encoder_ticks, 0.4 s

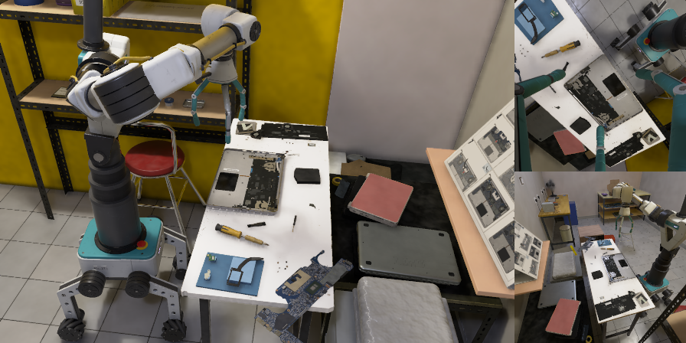R joints 145 56 -113 117 -62 93 132, 411 -191 1019, 0 0 -100, -26 97 0, 132, tips 0 -72 200, 63 37 200, -63 37 200. Torso joints 227. Camera 465 -1292 1668, 4 81 -59, 100 -2 4
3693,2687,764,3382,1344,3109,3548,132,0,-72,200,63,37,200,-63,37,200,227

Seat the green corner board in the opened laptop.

3655,2771,760,3418,1278,3117,3279,97,0,-53,200,47,27,200,-47,27,200,227
